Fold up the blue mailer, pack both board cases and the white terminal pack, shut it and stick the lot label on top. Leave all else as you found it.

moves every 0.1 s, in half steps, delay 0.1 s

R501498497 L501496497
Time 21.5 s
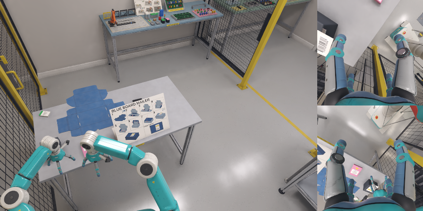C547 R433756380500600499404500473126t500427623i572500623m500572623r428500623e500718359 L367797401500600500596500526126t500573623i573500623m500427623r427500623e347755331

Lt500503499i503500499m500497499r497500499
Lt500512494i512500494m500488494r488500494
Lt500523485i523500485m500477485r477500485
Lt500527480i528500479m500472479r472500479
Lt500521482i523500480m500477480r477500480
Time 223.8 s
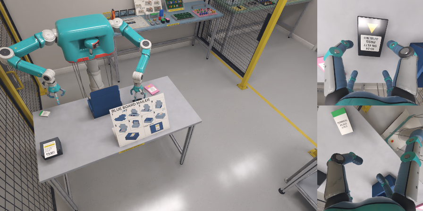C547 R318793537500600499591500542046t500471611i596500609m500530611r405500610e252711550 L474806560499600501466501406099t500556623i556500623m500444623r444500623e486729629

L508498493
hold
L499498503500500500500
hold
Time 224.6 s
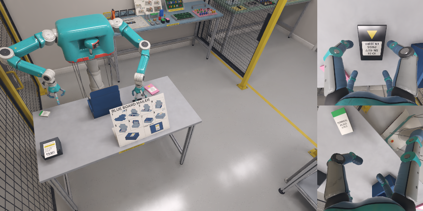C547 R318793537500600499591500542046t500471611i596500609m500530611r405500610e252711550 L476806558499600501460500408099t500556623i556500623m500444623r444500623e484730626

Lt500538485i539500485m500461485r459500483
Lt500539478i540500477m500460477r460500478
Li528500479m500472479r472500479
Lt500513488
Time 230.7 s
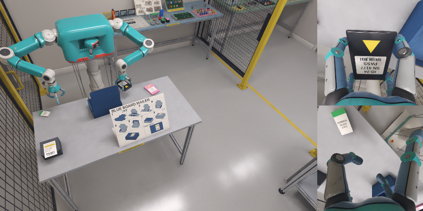C547 R318793537500600499591500542046t500471611i596500609m500530611r405500610e252711550 L439801590499600501508501400126t500572623i565500624m500430623r434500624e491733638

L479494491500462500500i476497502m501519504r525497503
L479494491499462498500i476497502m501519504r525497503
L476496490499462498500i476497502m501519504r525497503
L477496492502462499500i476497502m501519504r525497503
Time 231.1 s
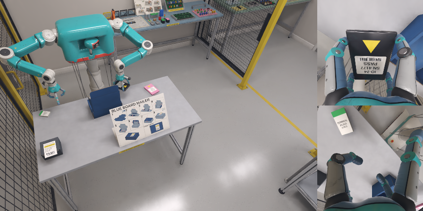C547 R318793537500600499591500542046t500471611i596500609m500530611r405500610e252711550 L434801587499600500539501408126t500572623i565500624m500430623r434500624e488735635

L478496489500464500500i476497502m501519504r525497503
L480496488500464500500i476497503m501519504r525497503
L477496488500462500500i476497503m501519504r525497503
L465496478500462500500i476497502m501519504r525497503
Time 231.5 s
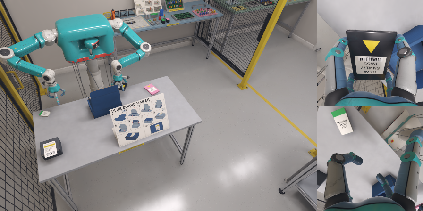C547 R318793537500600499591500542046t500471611i596500609m500530611r405500610e252711550 L430800585499600501562501422126t500572623i565500624m500430623r434500624e484738632

L450496464500464500500i476497502m501519504r525497503
L436498447499464498500i476496502m501519504r525497503
L429500435499466498500t500490503i476496503m501519504r525496503
L424502430500466500500i476496503m501519504r525496503
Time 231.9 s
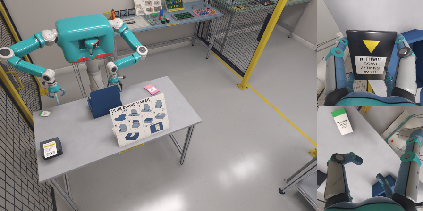C547 R318793537500600499591500542046t500471611i596500609m500530611r405500610e252711550 L420800577499600501582501442126t500572623i565500624m500430623r434500624e475742624

L426502425500466500500i476496503m501519504r525496503
L440504419500470500500i476496502m501519504r525496503
L461508414497478499500i476496502m501519504r525496503
L487524416497488499500i476496502m501519504r525496503
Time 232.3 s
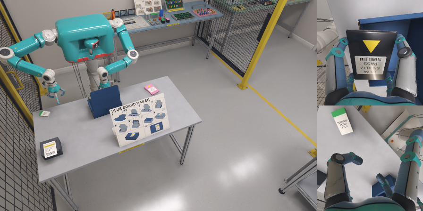C547 R318793537500600499591500542046t500471611i596500609m500530611r405500610e252711550 L405802561499600501593501464126t500573623i565500625m500430623r434500624e457743611

L506542425i476496502m501519504r526496503
L511570455i476496503m501519504r526496503
L506588485i476496503m501519504r526496503
L503582501i476496503m501519504r526496503
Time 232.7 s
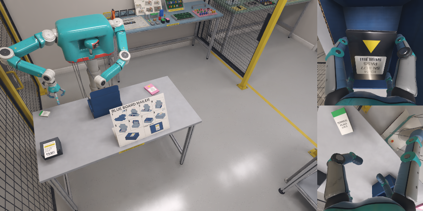C547 R318793537500600499591500542046t500471611i596500609m500530611r405500610e252711550 L404811546499600501595501469126t500573623i565500624m500430623r434500624e442743606

L502558503i476496502m501519504r526496503
L501530502i475496502m501519504r526496503
Lt500491503i475496502m501519504r526496503
Li476496503r526496503
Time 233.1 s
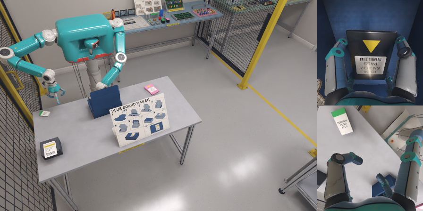C547 R318793537500600499591500542046t500471611i596500609m500530611r405500610e252711550 L404825546499600501595501469126t500573623i565500625m500430623r434500624e435748607

Li476496502m501519504r526496503
L499498503t500493502i482497503m501514504r519497503
Lt500498501i494499502m500505502r506499502
Lt500501500i501500500m500499500r499500500
Lt500502500i502500500m500498500r498500500
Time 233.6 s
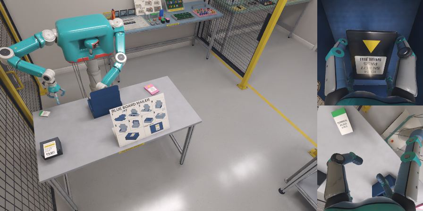C547 R318793537500600499591500542046t500471611i596500609m500530611r405500610e252711550 L404825546499600500595501469126t500573622i566500625m500429623r433500624e435748607

Lt500503499i503500500m500497499r497500500
Lt500504499i504500500m500496499r496500500
Lt500505496i510500496m500493496r492500496
L500496500500498500500t500502498m500495497r493500497
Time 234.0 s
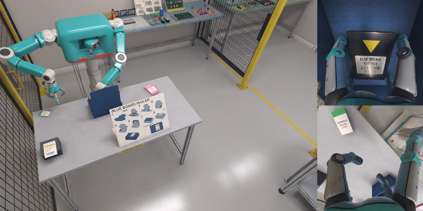C547 R318793537500600499591500542046t500471611i596500609m500530611r405500610e252711550 L404825546499600500595501469126t500578621i570500624m500425622r428500623e435748607

Lm500497498r495500497
hold
hold
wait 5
L499488503
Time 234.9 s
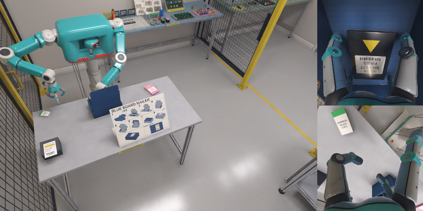C547 R318793537500600499591500542046t500471611i596500609m500530611r405500610e252711550 L404825546499600500595501470126t500579620i578500620m500422620r422500620e435748607

L499454503
L500418504
L500404516
L498410533
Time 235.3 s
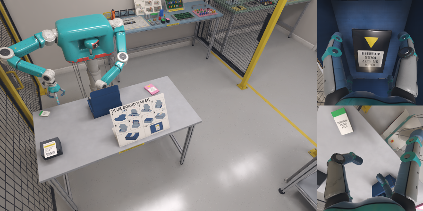C547 R318793537500600499591500542046t500471611i596500609m500530611r405500610e252711550 L404816546499600500595501469126t500579620i578500620m500422620r422500620e440745606

L496434562
L496460587503502501500
L513478596503508501500
L535484591500514500500
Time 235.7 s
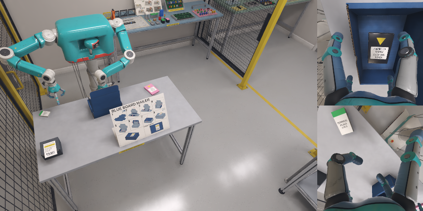C547 R318793537500600499591500542046t500471611i596500609m500530611r405500610e252711550 L404802558499600500595501469126t500579620i578500620m500422620r422500620e454743610

L557492580500522500500
L572496570501526502500
L579496563503528501500
L580498561503530501500
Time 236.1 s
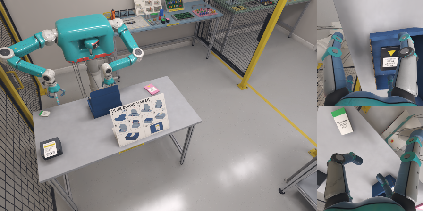C547 R318793537500600499591500542046t500471611i596500609m500530611r405500610e252711550 L415800575499600500590501456126t500579620i578500620m500422620r422500620e471743621

L580498552500532500500
L577500544500534500500
L578502536500536500500
L578502532500536500500
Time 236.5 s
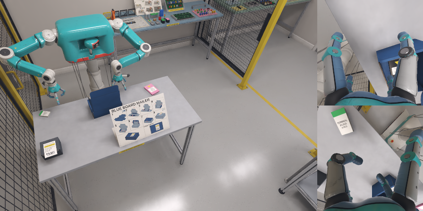C547 R318793537500600499591500542046t500471611i596500609m500530611r405500610e252711550 L432800586499600500577501436126t500579620i578500620m500422620r422500620e486739634

L578502529500536500500
L580502528500536500500t500503499i504500498m500497498r496500498
L584504531500536500500t500508495i509500494m500492494r491500494
L587504532500536500500
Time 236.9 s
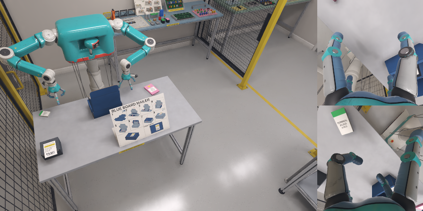C547 R318793537500600499591500542046t500471611i596500609m500530611r405500610e252711550 L449801592499600500557501418126t500579619i578500620m500421620r422500620e495733647

L592504529500538500500m500494496
L595504527500536500500
L596504528500536500500
L597504530500536500500
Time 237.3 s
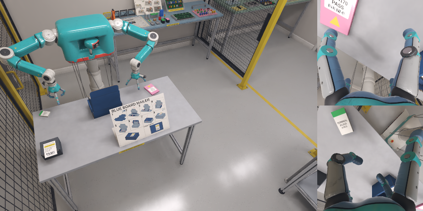C547 R318793537500600499591500542046t500471611i596500609m500530611r405500610e252711550 L469803598499600500533501406126t500587615i586500615m500414615r414500615e500726659

L597504530500536500500
L598506527500536500500
L595506527500536500500
L591504527500534500500
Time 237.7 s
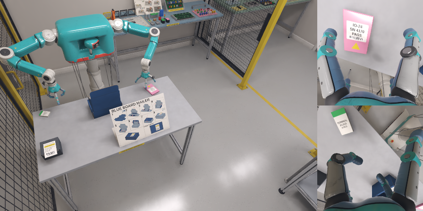C547 R318793537500600499591500542046t500471611i596500609m500530611r405500610e252711550 L490804604499600501507501400126t500587615i587500614m500413614r413500614e503721669

L556500519500522500500
L520498507
hold
hold
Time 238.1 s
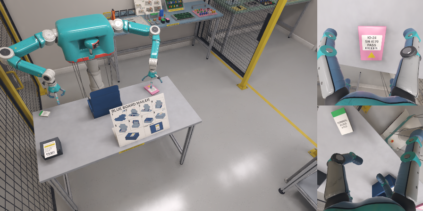C547 R318793537500600499591500542046t500471611i596500609m500530611r405500610e252711550 L502805608499600501491501400126t500587615i587500614m500413614r413500614e503719672

L496532497500502500500
L495564496
L496570497
L499560498
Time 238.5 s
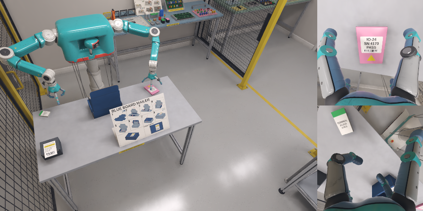C547 R318793537500600499591500542046t500471611i596500609m500530611r405500610e252711550 L502812607499600501490501400126t500587615i587500614m500413614r413500614e502724670

L498556501
L497550504
L499530503
hold
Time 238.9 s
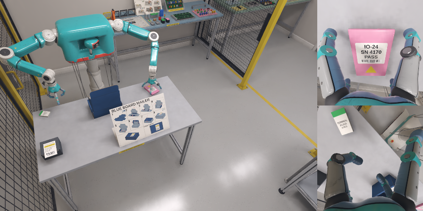C547 R318793537500600499591500542046t500471611i596500609m500530611r405500610e252711550 L502825607499600501490501400126t500587615i587500614m500413614r413500614e500731667

L500498500
Lt500493504i495500503m500504503r504500503
Lt500486509i487500508m500512508r512500508
Lt500486508m500512508r512500508
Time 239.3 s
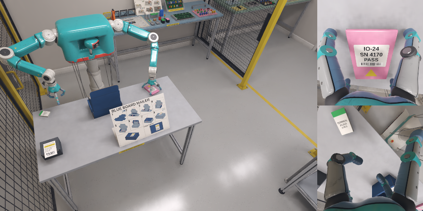C547 R318793537500600499591500542046t500471611i596500609m500530611r405500610e252711550 L502826607499600501490501400126t500586615i586500615m500414615r414500615e500732667

Lt500489505i488500506m500513506r513500506
Lt500491501i489500503m500513503r513500503
Li490500502m500506502r505500502
Lt500498500i496500501m500506501r506500501
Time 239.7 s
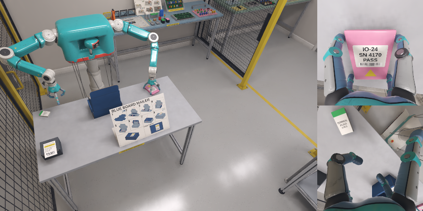C547 R318793537500600499591500542046t500471611i596500609m500530611r405500610e252711550 L502826607499600501490501400126t500571623i572500622m500429623r428500622e500732667

Lt500504499i491500503m500508503r509500503
Lt500498502i483500505m500518505r520500505
Lt500491503i474500505m500524504r526500504
L500492500t500489503i479500504m500522504r525500504
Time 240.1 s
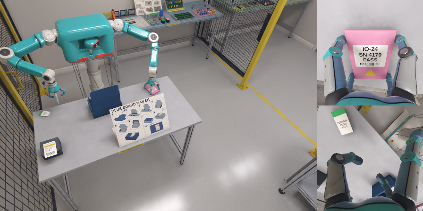C547 R318793537500600499591500542046t500471611i596500609m500530611r405500610e252711550 L502826607499600501490501400126t500572622i568500623m500432624r431500623e500732667

L500464500e507472505
L500430500t500490503i481501503r524501504
L500412500i481501503m499521503r525501504
L499418503i481501503m499521503r525501504
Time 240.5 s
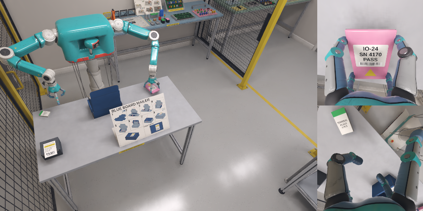C547 R318793537500600499591500542046t500471611i596500609m500530611r405500610e252711550 L502819607499600501490501400124t500570623i567500624m500433624r431500623e501727668

L500448500i481502503m499521503r524502504
Li481502503m499521503r524502504
L498496501500500500500i481502503m499521503r525502504
Li481502503m498521503r525502504
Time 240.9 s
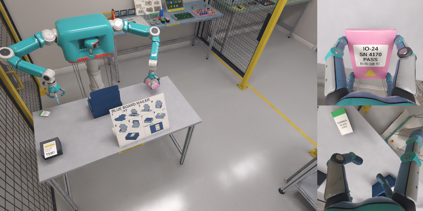C547 R318793537500600499591500542046t500471611i596500609m500530611r405500610e252711550 L502808607499600501490501400124t500570623i567500624m500433624r431500623e503721670

Li481503503m498521503r525503504
L498492501i481503503m498521503r525503504
L485468497500494500500i481503503m498521503r525503504
L466446489500486500500t499489503i481503503m498521503r525503504
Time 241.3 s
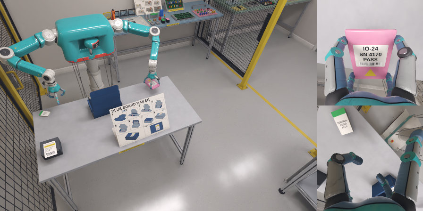C547 R318793537500600499591500542046t500471611i596500609m500530611r405500610e252711550 L502808607499600501490501400124t500570623i567500624m500433624r431500623e503721671

L436456481500476500500t499489503i481504503m498521503r525504504
L413482476500466500500t499489503i481504503m497520503r525504504
L402496473500462500500t499489503i482504503m497520503r525504504
L401496471500462500500t499489503i482504503m497520503r525504504
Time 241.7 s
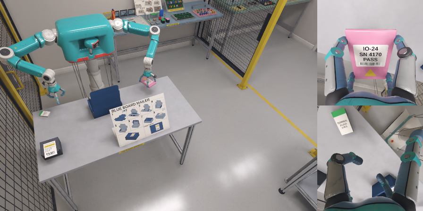C547 R318793537500600499591500542046t500471611i596500609m500530611r405500610e252711550 L489801603499600500507500400124t500570623i567500624m500433624r431500623e503719668

L401496471500462500500t499489503i482504503m497520503r525504504
L402496473500462500500t499489503i482504503m497520503r525504504
L402496473500462500500t499489503i482505503m497520503r525505504e480528440
L401496471502462499500t499488503i482505503m497520503r525505504
